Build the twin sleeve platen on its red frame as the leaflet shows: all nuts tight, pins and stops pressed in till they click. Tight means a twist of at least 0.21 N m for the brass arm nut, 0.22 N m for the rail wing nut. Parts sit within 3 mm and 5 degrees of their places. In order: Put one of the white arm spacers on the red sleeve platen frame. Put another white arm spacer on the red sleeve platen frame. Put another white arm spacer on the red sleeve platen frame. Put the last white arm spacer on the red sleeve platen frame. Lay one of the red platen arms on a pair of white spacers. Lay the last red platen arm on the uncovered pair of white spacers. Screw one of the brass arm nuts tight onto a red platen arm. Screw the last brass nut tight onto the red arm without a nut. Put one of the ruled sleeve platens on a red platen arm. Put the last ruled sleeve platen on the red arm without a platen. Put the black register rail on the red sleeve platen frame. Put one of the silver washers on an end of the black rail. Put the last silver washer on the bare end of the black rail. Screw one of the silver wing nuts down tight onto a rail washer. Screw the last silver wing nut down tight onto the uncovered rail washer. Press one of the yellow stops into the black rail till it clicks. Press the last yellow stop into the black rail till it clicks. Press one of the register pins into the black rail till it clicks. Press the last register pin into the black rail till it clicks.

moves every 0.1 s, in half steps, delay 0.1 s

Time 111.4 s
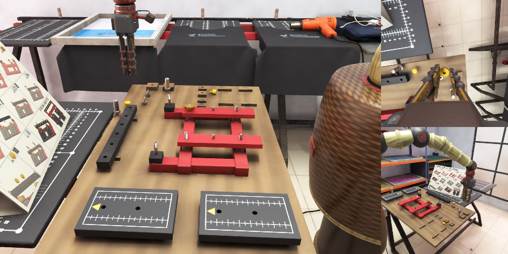C529 R448581504499600500509500600025e534468459

R547458406501432497500
R552482396501418497500
R552490396499410498500
R552496396499404498500
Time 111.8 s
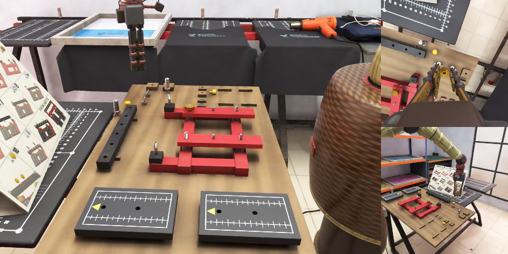C529 R458575484500600501455499589025e542452447

R552498399499398498500
R551496401499396498500
R550496404499396498500
R549496405499398498500
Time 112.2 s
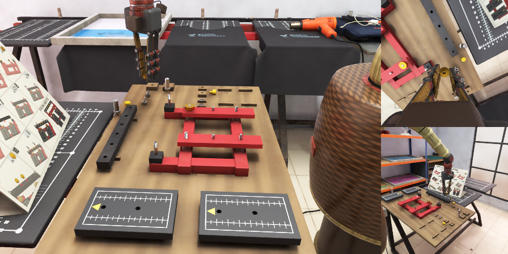C529 R469575463500600501406499534025e549442436

R549498405499398498500
R549496405499396498500
R550496404497396499500
R552496403497398499500
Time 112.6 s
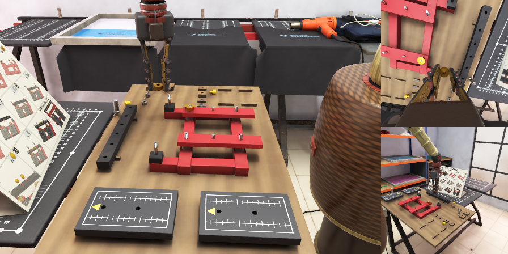C529 R479576442499600501408500461025e555435426

R556496401499402498500
R554496399499408498500
R551498401499418498500
R546500412497434499500
